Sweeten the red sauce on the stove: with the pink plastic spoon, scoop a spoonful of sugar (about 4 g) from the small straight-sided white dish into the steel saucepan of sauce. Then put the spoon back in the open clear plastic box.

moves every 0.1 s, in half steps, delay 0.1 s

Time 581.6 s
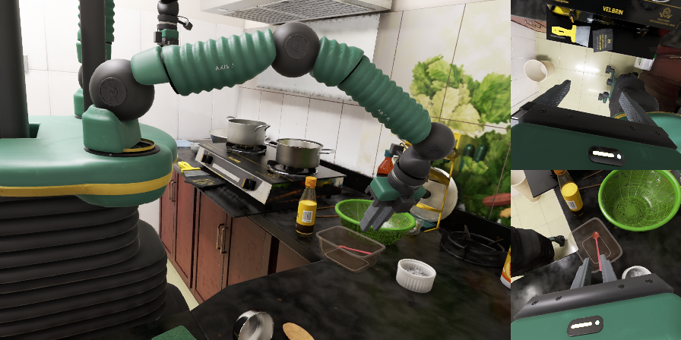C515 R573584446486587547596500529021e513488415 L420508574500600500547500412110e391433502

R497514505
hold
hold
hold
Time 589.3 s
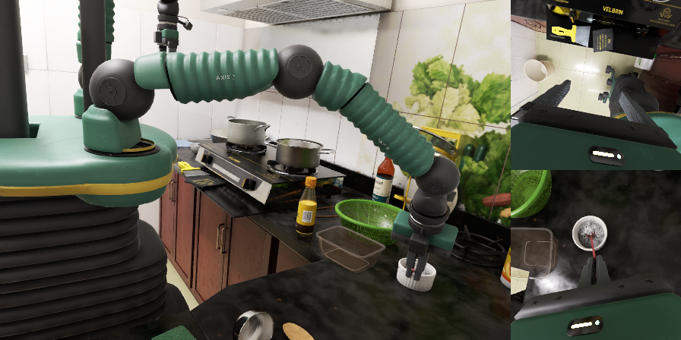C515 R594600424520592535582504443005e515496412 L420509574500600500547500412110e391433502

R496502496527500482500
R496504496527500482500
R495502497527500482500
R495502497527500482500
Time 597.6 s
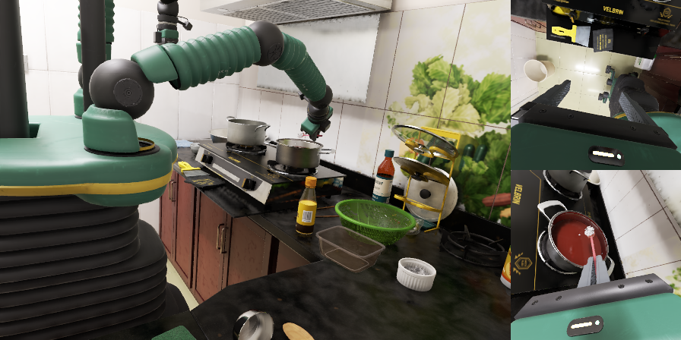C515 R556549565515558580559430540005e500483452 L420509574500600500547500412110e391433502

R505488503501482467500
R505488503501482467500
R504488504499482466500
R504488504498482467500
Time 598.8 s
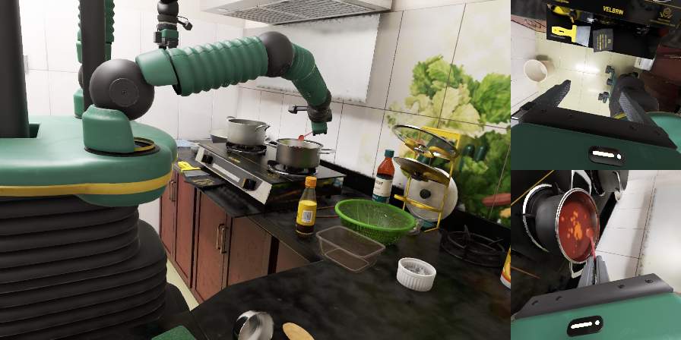C515 R558544569519547586481415550005e505488446 L420509574500600500547500412110e391433502

hold
hold
R497496497500500500500
hold
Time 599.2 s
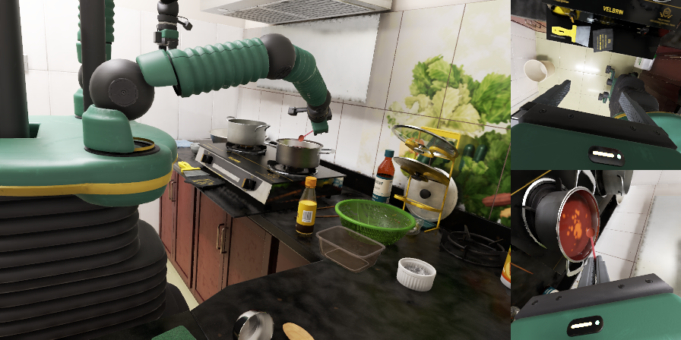C515 R558543569519545587474417549005e506489446 L420509574500600500547500412110e391433502

hold
hold
hold
hold
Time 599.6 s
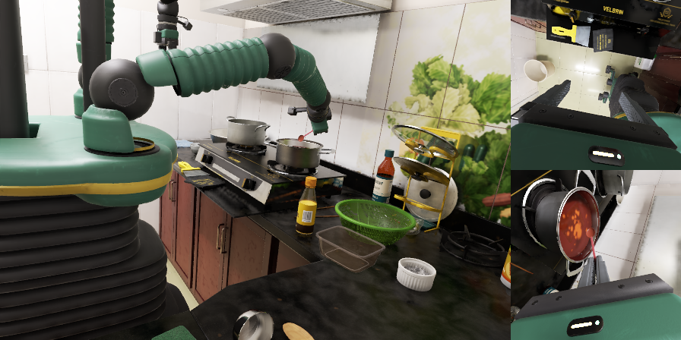C515 R558543569519545587474417549005e506489446 L420509574500600500547500412110e391433502

R501490486498502504500
R505484472497506508500
R507478448495512518500
R510476427493518525500
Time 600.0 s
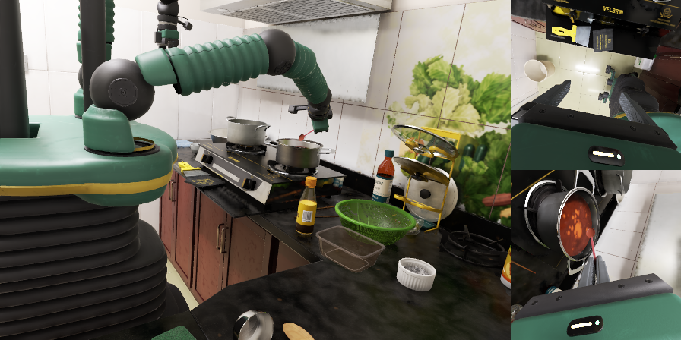C515 R558542567519547586477417550005e505486444 L420509575500600500547500412110e391433502

R514478410491520529500
R515486402490520531500
R515494396490520531500
R516500395490522531500
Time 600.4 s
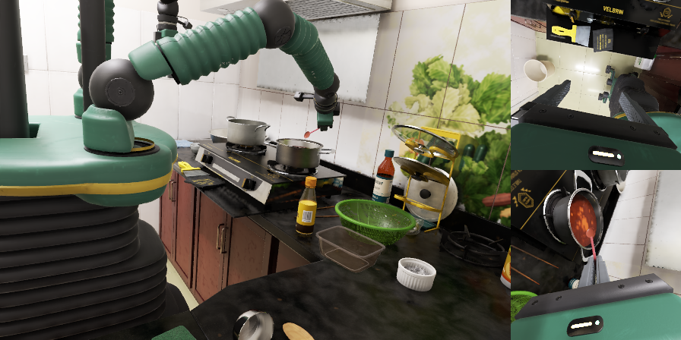C515 R561538550521556580501418557005e502473436 L420509574500600500547500412110e391433502

R517506392490522531500
R515510390491522532500
R514512389491520532500
R513514387490520531500
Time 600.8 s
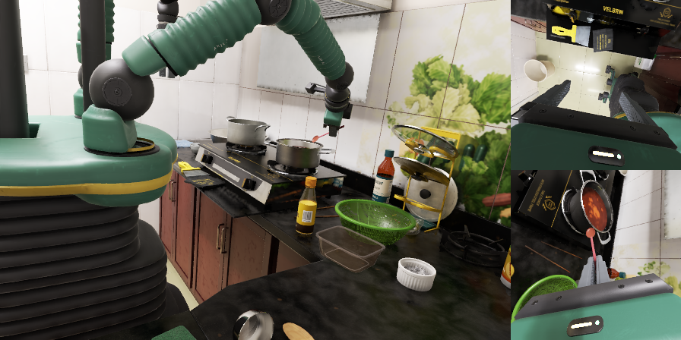C515 R565540527520565573529425559005e499464428 L420509574500600500547500412110e391433502

R513512387490520531500
R511512389491522532500
R512514390491522532500
R512514390490520531500
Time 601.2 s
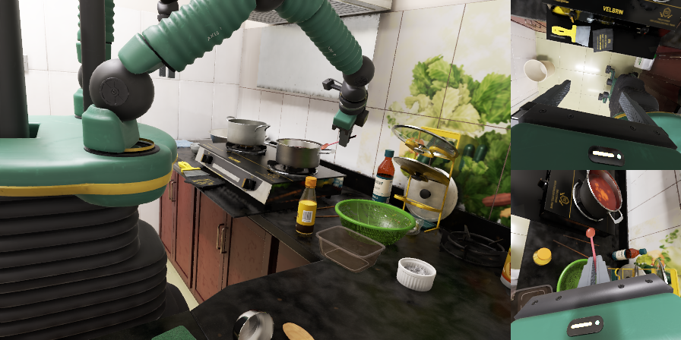C515 R568543504515574566554438557005e497460421 L420509574500600500547500412110e391433502

R511520392488520532500
R511530397490522531500
R509544404490522531500
R507554411490520531500
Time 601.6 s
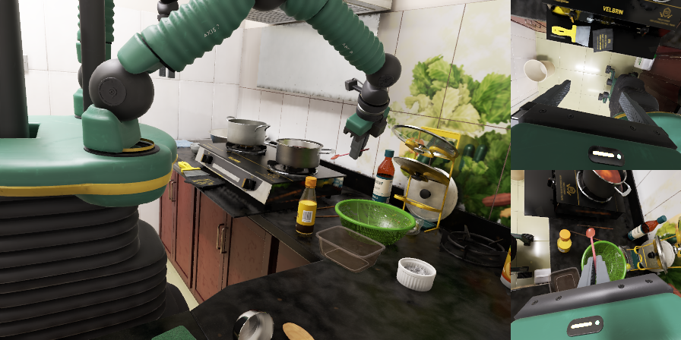C515 R570548482507581558575457551005e498461417 L420509574500600500547500412110e391433502

R504568419491520529500
R503580428493520528500
R502588439491518526500
R502592451491518524500
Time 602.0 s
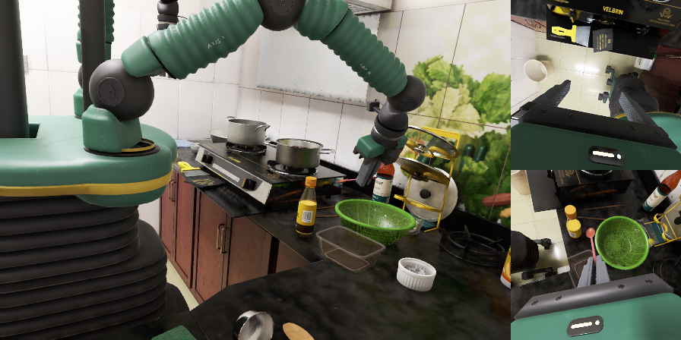C515 R572562464497585552589478541005e505470414 L420509574500600500547500412110e391433502

R500592460492516521500
R498588467495514518500
R497566476495510512500
R500540484497506508500
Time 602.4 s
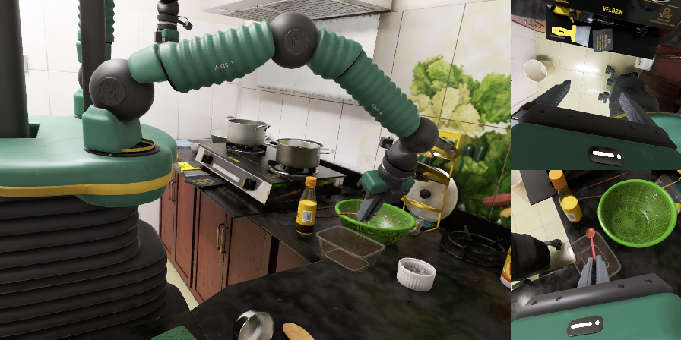C515 R572583455488587549595496531005e512485413 L420509574500600500547500412110e391433502

R499516493497504503500
hold
hold
hold
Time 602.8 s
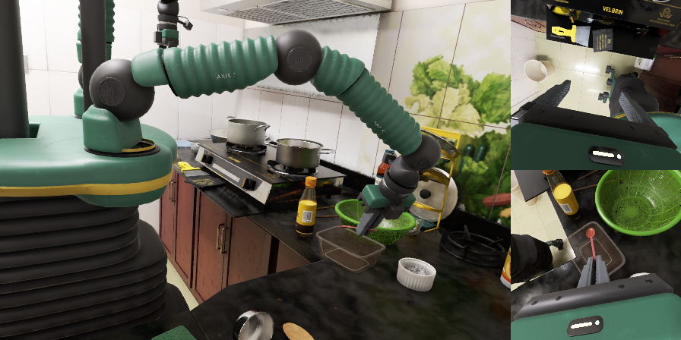C515 R572589453486587547596500527005e514490414 L420508574500600500547500412110e391433502

hold
hold
R499496501
R497496503
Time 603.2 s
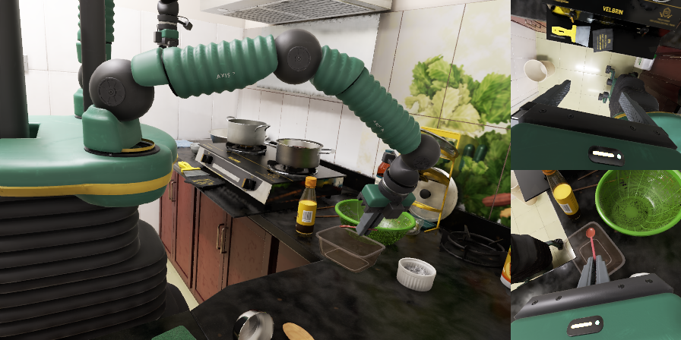C515 R572589453486587547596500527005e514490414 L420508574500600500547500412110e391433502

hold
hold
hold
R499508499
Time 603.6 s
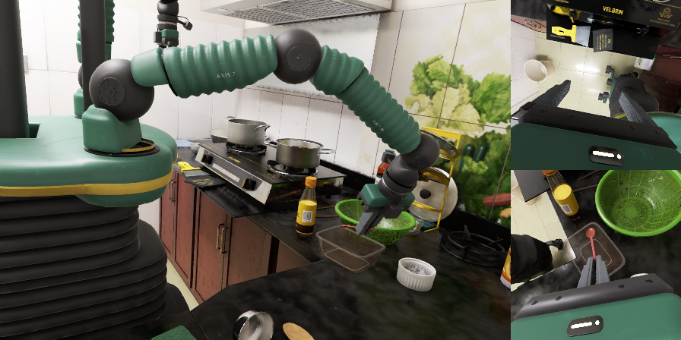C515 R572588453486587547596500527005e514490414 L420509574500600500547500412110e391433502

R499522499
R499538499
R499548499
R500548497501500499500
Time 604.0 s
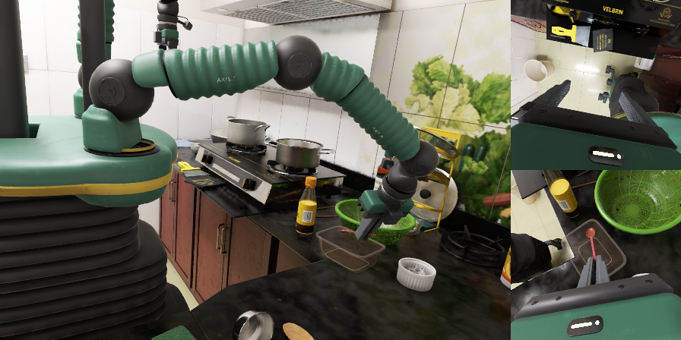C515 R572593453486587547596500528005e515494414 L420508574500600500547500412110e391433502

R499542496
R499528499
R497516500500500500513
hold
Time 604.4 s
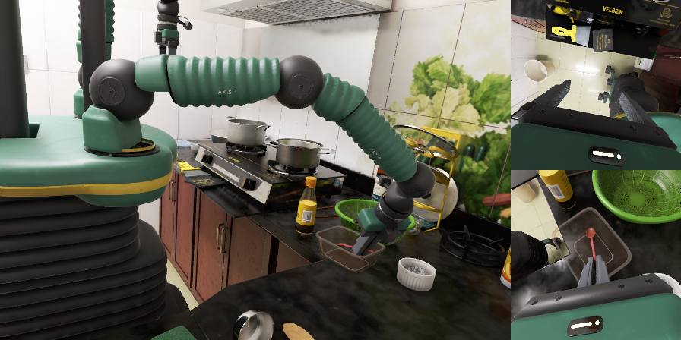C515 R572603453486587548596500528005e516501413 L420508574500600500547500412110e391433502

hold
hold
hold
hold
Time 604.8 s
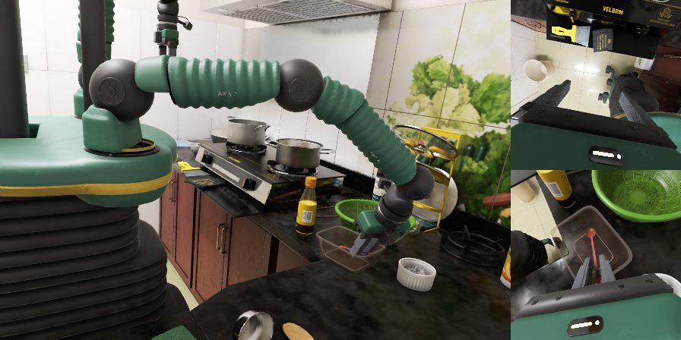C515 R572604453486587548596500528018e516502413 L420508574500600500547500412110e391433502

hold
hold
hold
hold
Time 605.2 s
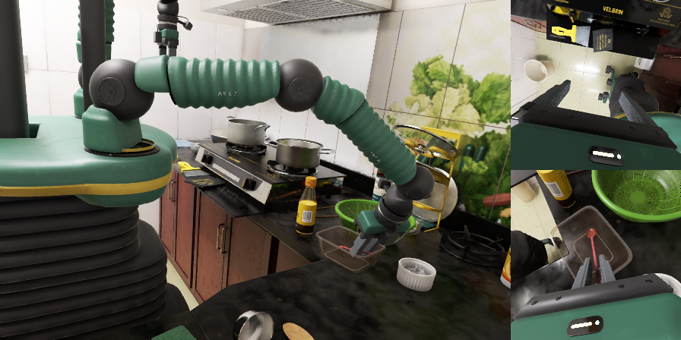C515 R572604453486587548596500528018e516502413 L420508574500600500547500412110e391433502

R500486497
R500472494
R499454490
R501438489499500499540
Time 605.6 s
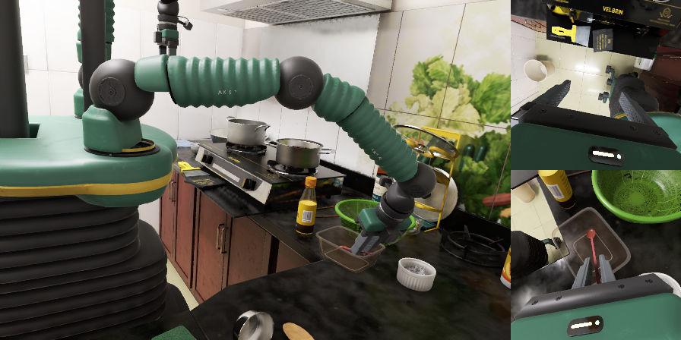C515 R573602452486587548596500528018e516500413 L420509574500600500547500412110e391433502

R501422492500500500540
R499412496500500500540
R497404497500500500540
R496404498500500500540
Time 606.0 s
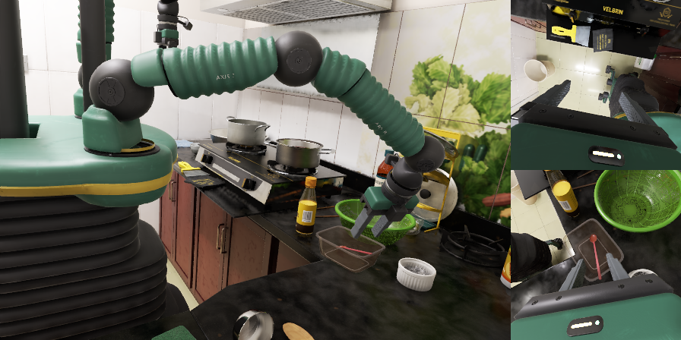C515 R573586450487587548596499527055e513489412 L420508574500600500547500412110e391433502

R497424500500500500540
R497448500
R499472501
hold
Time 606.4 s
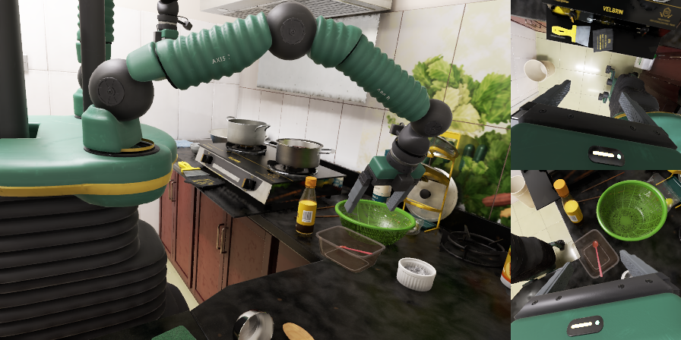C515 R573571450487587548596499527110e510480412 L420509574500600500547500412110e391433502

hold
hold
hold
hold
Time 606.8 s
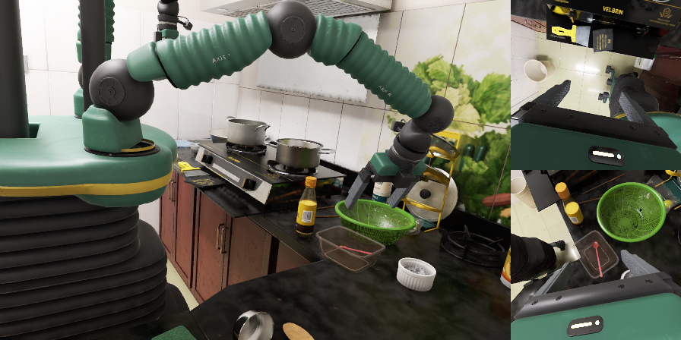C515 R573570450487587548596499527110e510479412 L420509574500600500547500412110e391433502

hold
hold
hold
hold
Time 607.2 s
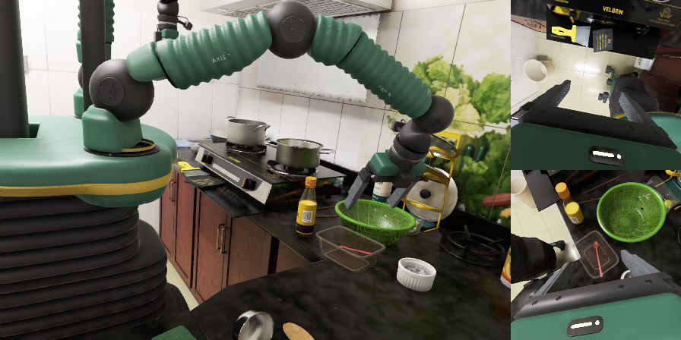C515 R573570450487587548596499527110e510479412 L420509574500600500547500412110e391433502

hold
hold
hold
hold
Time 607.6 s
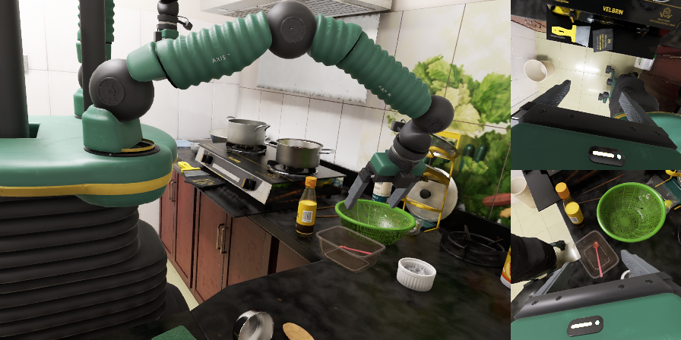C515 R573570450487587548596499527110e510479412 L420508574500600500547500412110e391433502

hold
hold
hold
hold
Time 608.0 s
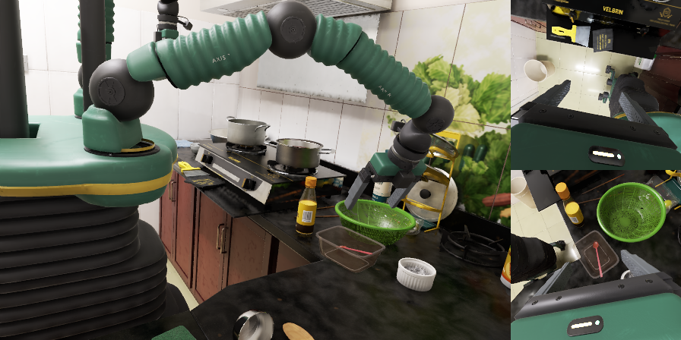C515 R573570450487587548596499527110e510479412 L420508574500600500547500412110e391433502

done
